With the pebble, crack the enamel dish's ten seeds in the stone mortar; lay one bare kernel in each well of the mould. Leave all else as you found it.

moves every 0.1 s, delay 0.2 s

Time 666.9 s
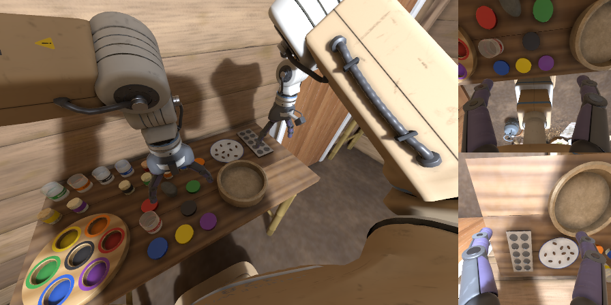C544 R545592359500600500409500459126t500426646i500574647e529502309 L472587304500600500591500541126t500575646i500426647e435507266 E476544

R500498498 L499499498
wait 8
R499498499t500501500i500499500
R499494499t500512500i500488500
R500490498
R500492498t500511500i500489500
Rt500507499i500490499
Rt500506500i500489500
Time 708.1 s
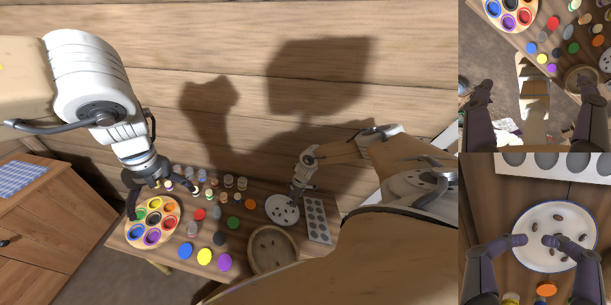C542 R579675353499600500482500402018t500483630i500517630e600562324 L461588300500600500585500553126t500575646i500426647e430508256 E468542

R499519498
R500512498
R499506495
R499502493
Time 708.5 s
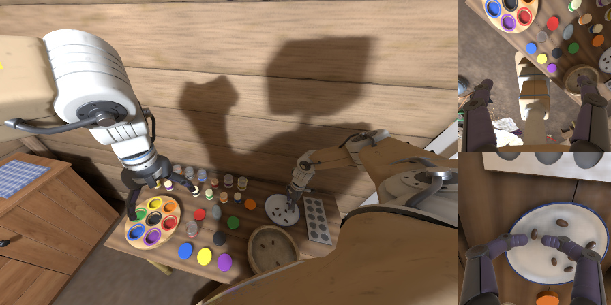C542 R579683352500600499481499402018t500483630i500517630e597567324 L461588300500600500585500553126t500575646i500426647e430508256 E468542

R499500492
R499501492
hold
hold
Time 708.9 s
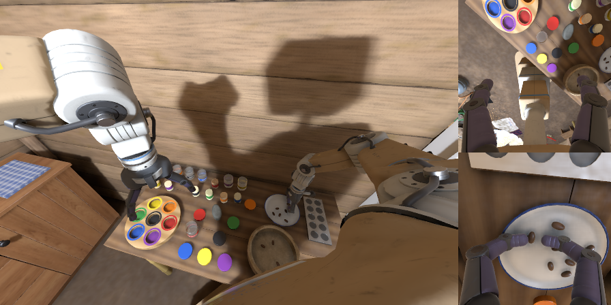C542 R579685350500600500481500402018t500483630i500517630e596568324 L461588300500600500585500553126t500575646i500426647e430508256 E468542

hold
Rt500505500i500495500
hold
hold
Rt500503500i500495500
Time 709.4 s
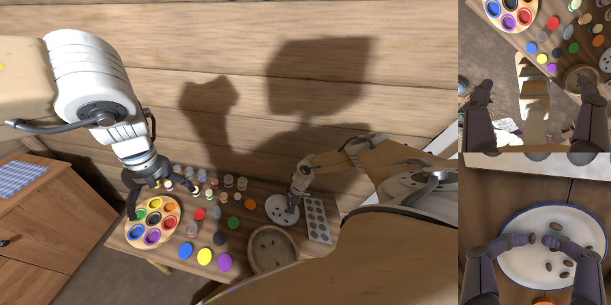C542 R579685349500600500481500402016t500484630i500516630e597568323 L461588300500600500585500553126t500575646i500426647e430508256 E468542

Rt500503500i500495500
Rt500499500i500499500
Rt500500498i500497498
R499499498t500502497i500494496
Rt500504497i500493496
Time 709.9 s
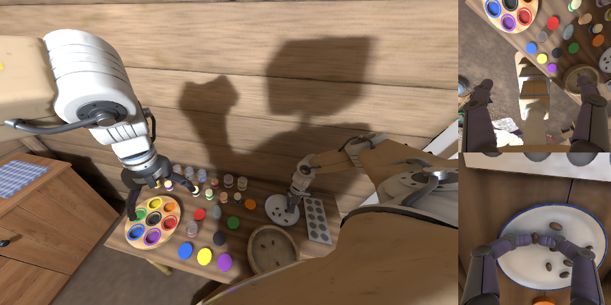C542 R579685349500600500481500402006t500488631i500511631e597568323 L461588300500600500585500553126t500575646i500426647e430508256 E468542

hold
R500496499t500505499
R500493499
R500487498i500494497
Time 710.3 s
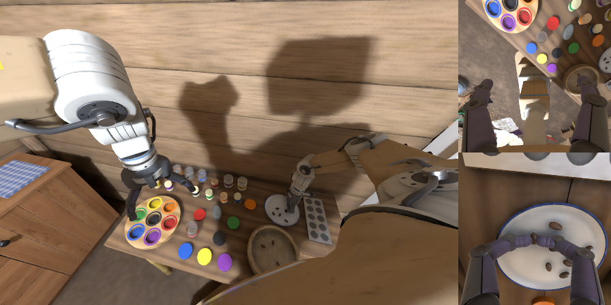C542 R579685349500600500481500402005t500488629i500509629e597568323 L461588300500600500585500553126t500575646i500426647e430508256 E468542

R499482498i500493497
R500483499
hold
hold
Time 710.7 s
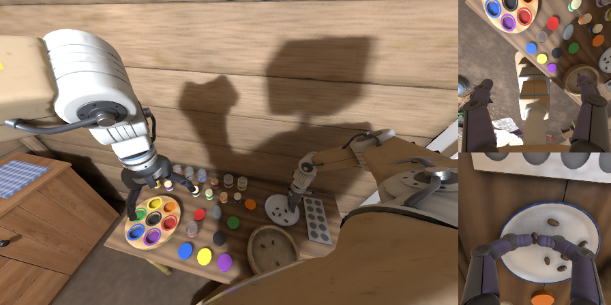C542 R579680349500600500481500402004t500489630i500510630e599565323 L461588300500600500585500553126t500575646i500426647e430508256 E468542

hold
R499498498
hold
hold
R496490490500499500500
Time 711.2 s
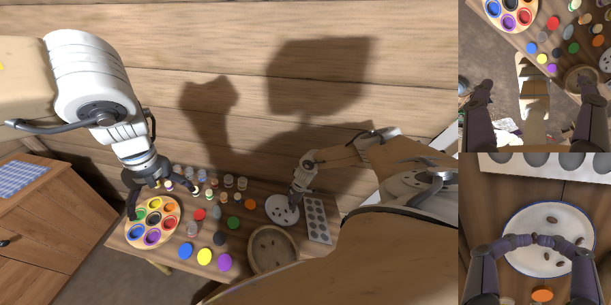C542 R579679349500600500481500402004t500489630i500510630e600564323 L461588300500600500585500553126t500575646i500426647e430508256 E468542

R491481478500498500500
R485478465500496500500
R480478455500494500500
R478481449500492500500
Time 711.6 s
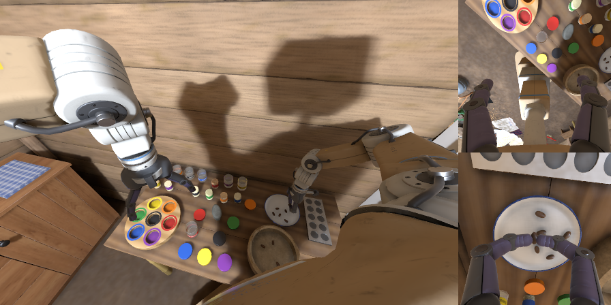C542 R576674343500600500484500401004t500489630i500510630e603561322 L461588300500600500585500553126t500575646i500426647e430508256 E468542

R476487445500491500500
R475494444499491500500e493507504
R475499445499491500500
R477505449500492500500
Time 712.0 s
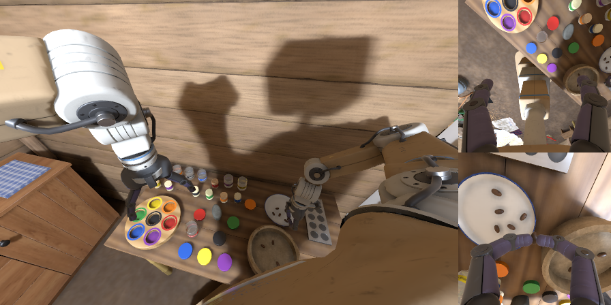C542 R566667321500600501496501400004t500489630i500510630e607559320 L461588301500600500585500553126t500575646i500426647e430508257 E468542

R481512454500494500500
R485518465499496500500
R491520478499497500500
R495518488
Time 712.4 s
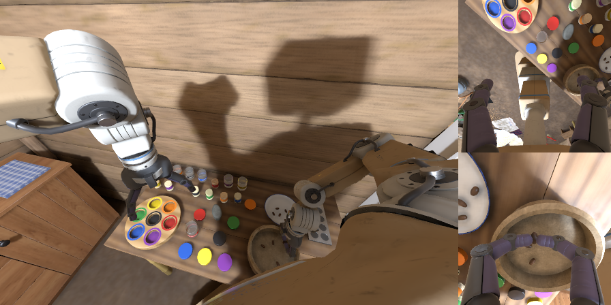C542 R557671300500600500507500400004t500489630i500510630e600568322 L461588301500600500585500553126t500575646i500426647e430508257 E468542

R499512496
R500506499
R500501499
hold
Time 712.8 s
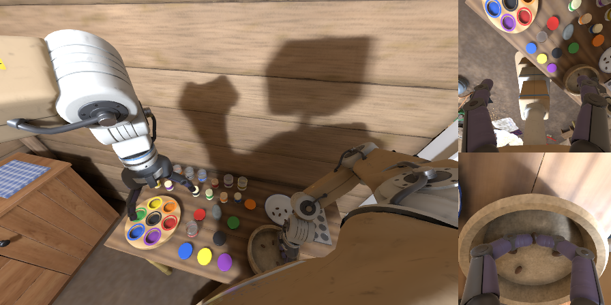C542 R556679296500600500508500400004t500489630i500510630e596575321 L461588301500600500585500553126t500575646i500426647e430508257 E468542

hold
Rt500502499i500496498
Rt500500499i500499500
Rt500498500i500502500
Rt500496500i500505500
Rt500494501i500507500
Rt500494500i500507500
